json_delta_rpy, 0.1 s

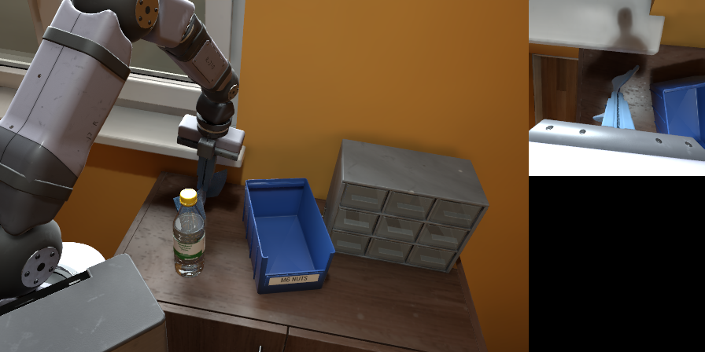R 302 -389 120, 16 2 -99, -72 -68 -13, 2. Camera -328 -14 738, 59 -52 -62, -59 -80 10

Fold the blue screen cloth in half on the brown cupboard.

{"arm": {"position": {"x": -5.9, "y": -1.5, "z": -0.5}, "rotation": {"roll": 0.4, "pitch": -0.4, "yaw": 0.3}, "grip": 0.00}}
